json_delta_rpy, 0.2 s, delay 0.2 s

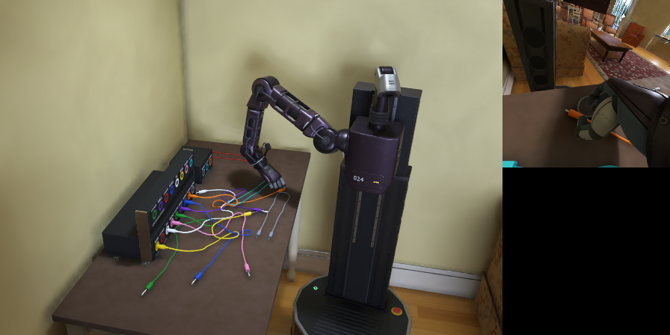R 1 -363 29, -36 22 -91, 53 85 0, 14, tips 14 21 91, 14 58 91, 5 36 62, -8 34 55, -18 33 50. Base. Camera 1624 171 1054, -81 -33 -48, -38 92 1

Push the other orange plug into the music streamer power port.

{"arm": {"position": {"x": -0.3, "y": 0.9, "z": -9.6}}}
